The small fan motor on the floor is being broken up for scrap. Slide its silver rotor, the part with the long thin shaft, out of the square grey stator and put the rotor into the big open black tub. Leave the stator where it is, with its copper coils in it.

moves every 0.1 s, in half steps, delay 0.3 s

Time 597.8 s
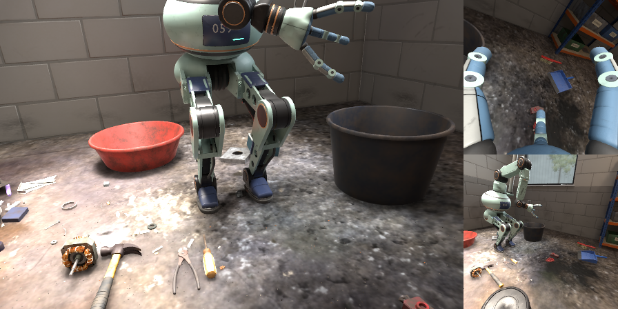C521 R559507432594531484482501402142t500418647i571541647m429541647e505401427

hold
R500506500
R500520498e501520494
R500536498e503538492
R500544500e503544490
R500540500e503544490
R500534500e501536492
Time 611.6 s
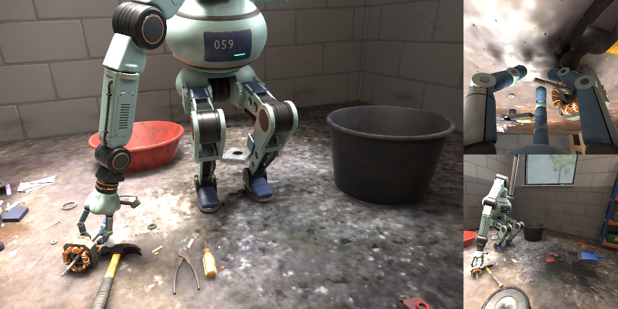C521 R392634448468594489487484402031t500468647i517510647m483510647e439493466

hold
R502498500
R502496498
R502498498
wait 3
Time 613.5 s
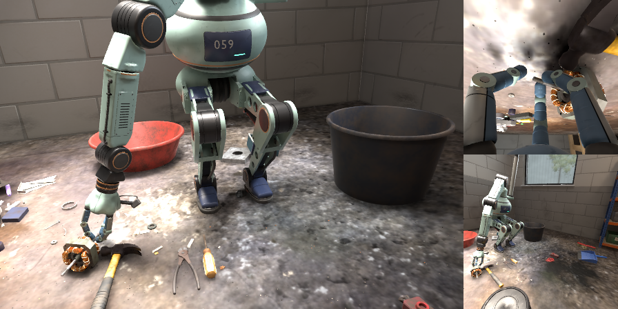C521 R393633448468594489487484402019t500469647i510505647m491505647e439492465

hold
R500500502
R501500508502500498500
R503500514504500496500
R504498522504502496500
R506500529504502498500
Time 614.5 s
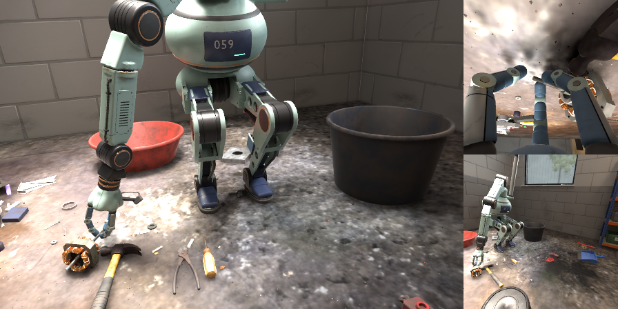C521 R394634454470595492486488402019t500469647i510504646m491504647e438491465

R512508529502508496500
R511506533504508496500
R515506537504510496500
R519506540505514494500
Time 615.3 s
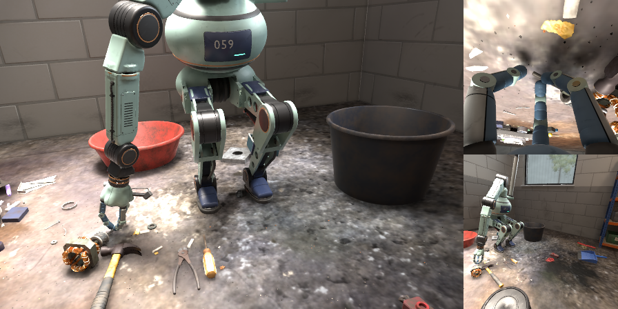C521 R400637469476597501471494404016t500469647i508505646m493504646e437491468

R524500524502520496500
R526500522500520496500
R526500522500518496500i502501502m497502501
R524500520500518496500
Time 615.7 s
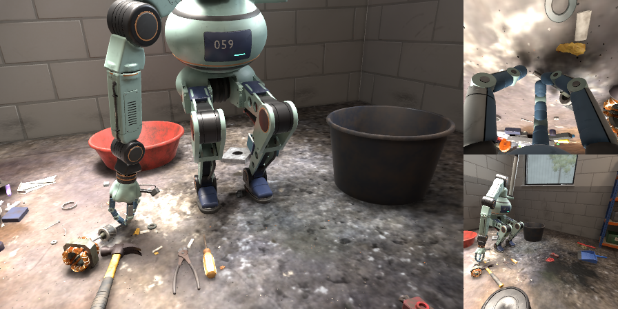C521 R405637475479598506459497409014t500469647i507504645m495503646e436491467

R523500516500518498500
R521500514502514498500
R517500510502510498500
R510500505500508498500
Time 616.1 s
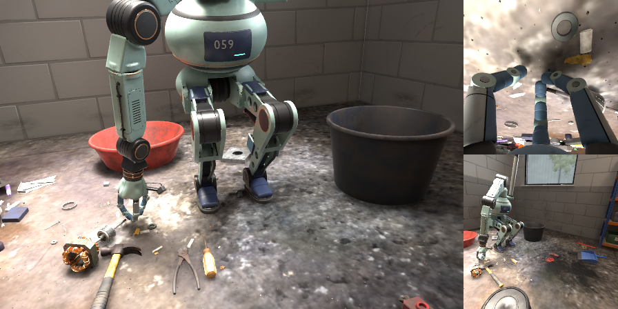C521 R410637480482598509447498415017t500469647i508505646m492504647e436490466

R504500502
hold
hold
R500496500t500505500i512507500m488507500
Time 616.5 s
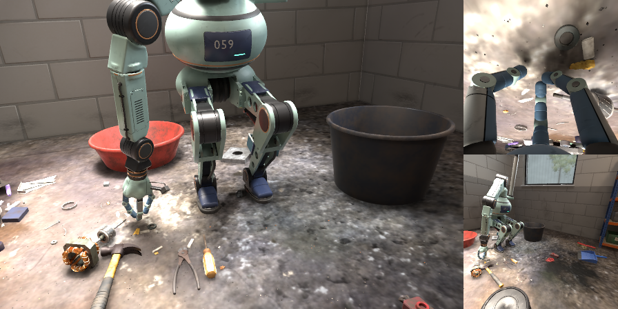C521 R413637482484598511440499420018t500469647i509505647m492505647e437490465

R496488500500498500500t500500499i519511500m481511500
R488482497500492502500t500499500
R480482494500486504500
R477486492500482504500
R473492488500480504500
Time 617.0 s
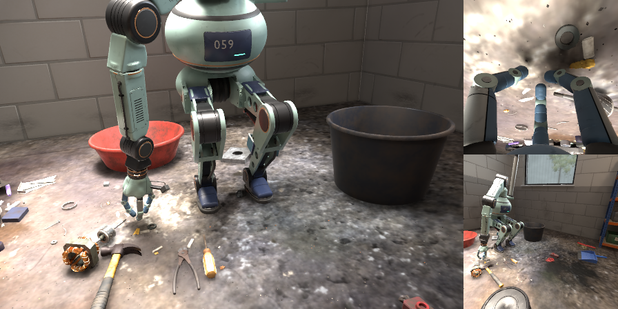C521 R412635482484598510442499419034t500471646i520512647m481511647e435487464

R473498486500478504500
R475502482500480504500
R480508478498486504500
R484512477498492502500
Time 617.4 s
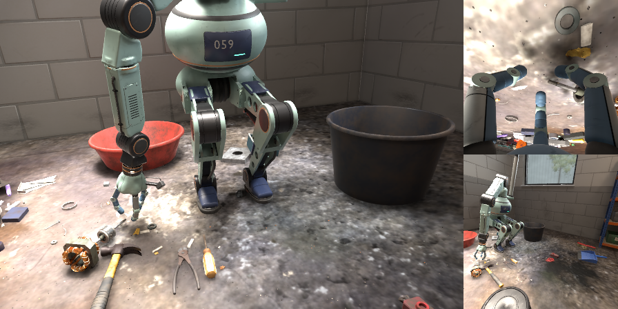C521 R408633480480598508452497412047t500468647i527516647m473516647e434486464

R490516481500496500500
R495516490
R496514496
R498510498
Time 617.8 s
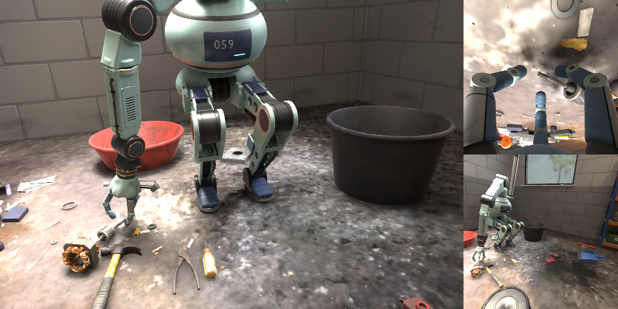C521 R403634475478597504462495408047t500468647i527516647m473516647e434488466

hold
hold
R500500500
hold
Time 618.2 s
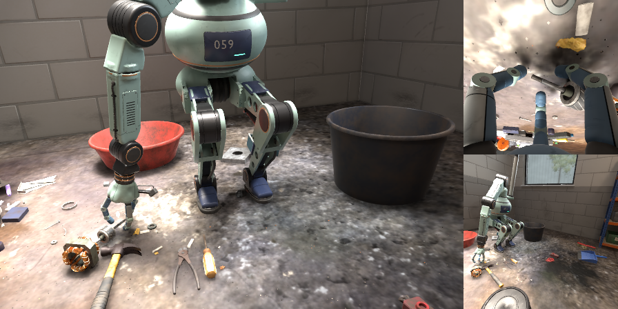C521 R402638474478597505462496407047t500468647i527516647m473516647e436491468

Ri491495500m509495500
Ri493496502m507496502
Ri493496502m507496502
Ri493496501m507496501
Ri491495500m509494500
Ri490494498m510494498
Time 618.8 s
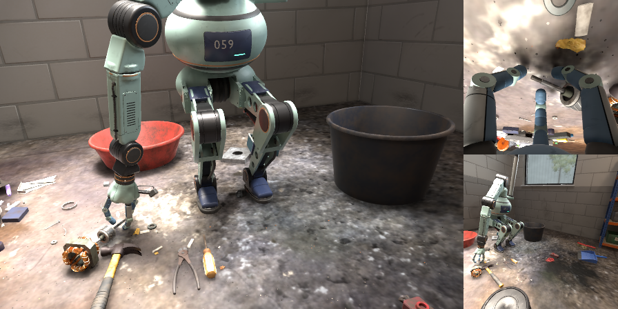C521 R402638474478597505462496407039t500468647i522513648m478513648e436491468

Ri491495498m509495498
hold
hold
Ri495497499m504498499
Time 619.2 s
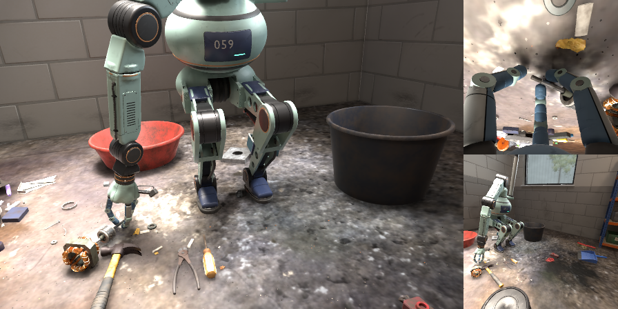C521 R402638474478597505462496407023t500468647i512507648m489506648e436491468

Ri493496498m505498498
Ri491496497m506498497
Ri490496495m508498496
Ri490497494m509499495
Ri492499495m511500494
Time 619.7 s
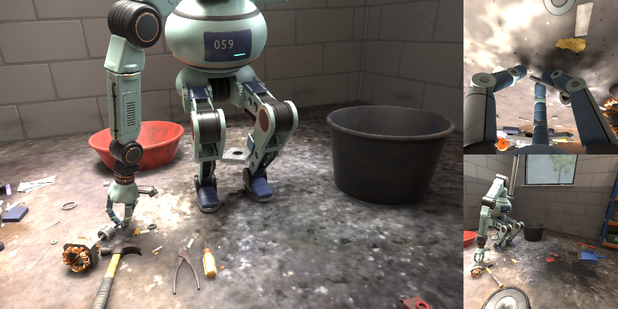C521 R402638473478597504462496407020t500468647i510505648m490505648e436491468

R500500502
R501500506
R505498510
R511498517
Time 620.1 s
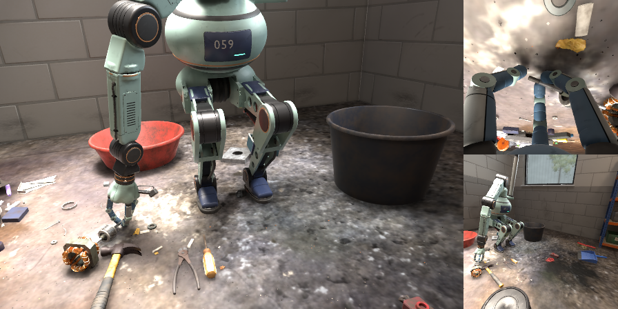C521 R402638474478597505462496407018t500468647i509503647m490504646e436491468

R514498523
R514498529
R515498531
R516498529
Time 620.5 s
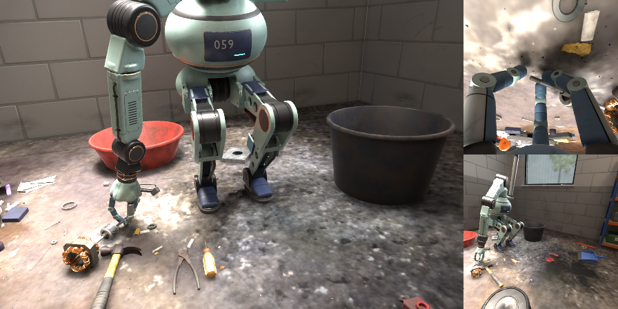C521 R404637476478597504462496407019t500468647i510505647m491505646e436491468

R514498525
R510500521
R507500515
R503500506
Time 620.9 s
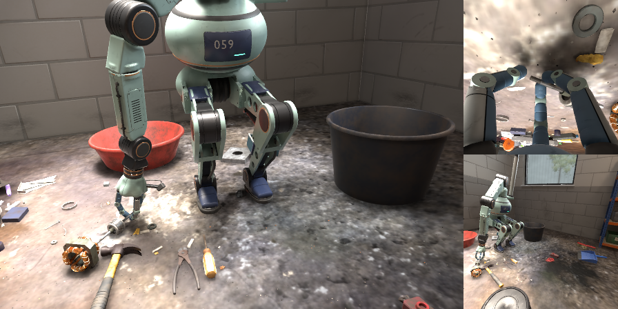C521 R407637483478597504462495407019t500468647i510505647m491505646e434490469

hold
hold
hold
Ri499500500m500500501
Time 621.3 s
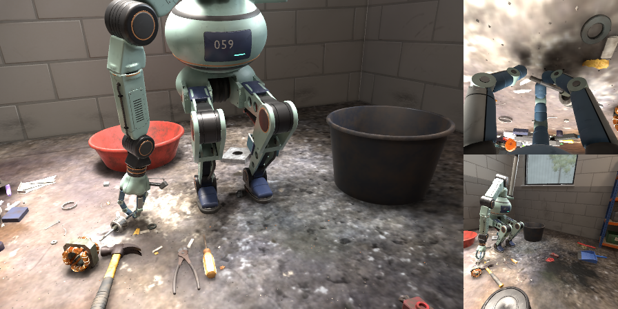C521 R408637485478597504462496407019t500468647i510505647m491505646e434490469

Ri500501500m500500501
Rt500498500i502501500m498501500
Rt500495500i503502500m497503499
Rt500490500i514509499m486510499
Rt500487500i525516498m477515500
